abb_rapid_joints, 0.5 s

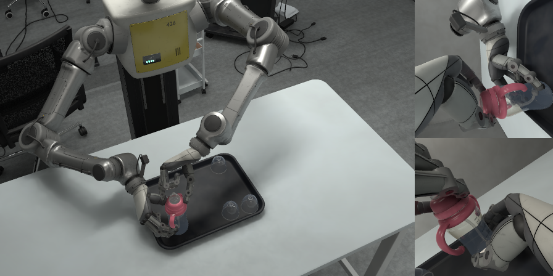R joints 33 51 -25 101 -151 42 -73, 745 -215 41, 55 71 -44, 79 -62 0, 50, tips 13 16 134, 25 81 135, 7 82 135, -11 47 60. L joints 104 25 -111 77 30 10 18, 736 -207 139, 68 -37 -63, 47 88 -2, 27, tips 13 -19 134, 16 -78 136, 7 -47 72, -11 -45 64. Torso joints 658. Camera 1475 -444 1207, -62 29 -73, 43 90 -1
T_ROB_R: MoveAbsJ [32.6,51.2,-25.2,100.5,-151.5,42.0,-72.7], vmax, fine, tool0;
T_ROB_R: g_MoveTo 49.9;
T_ROB_R: Set_thumb [12.8,15.6,134.0];
T_ROB_R: Set_index [25.5,81.0,135.3];
T_ROB_R: Set_middle [7.2,82.3,135.2];
T_ROB_R: Set_ring [-10.7,47.0,60.0];
T_ROB_L: MoveAbsJ [104.2,25.1,-111.4,77.0,29.9,10.3,18.3], vmax, fine, tool0;
T_ROB_L: g_MoveTo 27.3;
T_ROB_L: Set_thumb [13.4,-19.0,133.9];
T_ROB_L: Set_index [16.0,-77.9,135.6];
T_ROB_L: Set_middle [7.2,-47.3,72.2];
T_ROB_L: Set_ring [-11.0,-45.1,63.8];
Set_torso [658.1];

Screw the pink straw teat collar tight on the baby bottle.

T_ROB_R: MoveAbsJ [32.5,51.1,-25.2,100.6,-151.6,41.9,-72.7], vmax, fine, tool0;
T_ROB_R: g_MoveTo 35.2;
T_ROB_R: Set_thumb [14.8,46.3,127.0];
T_ROB_R: Set_index [24.4,66.9,133.3];
T_ROB_R: Set_middle [6.0,66.2,130.6];
T_ROB_R: Set_ring [-10.7,46.4,60.1];
T_ROB_L: MoveAbsJ [103.4,18.0,-121.3,53.0,26.3,49.3,16.4], vmax, fine, tool0;
T_ROB_L: g_MoveTo 12.3;
T_ROB_L: Set_thumb [14.4,-42.7,129.0];
T_ROB_L: Set_index [18.7,-55.1,129.6];
T_ROB_L: Set_middle [7.2,-48.1,69.3];
T_ROB_L: Set_ring [-11.0,-45.7,61.8];
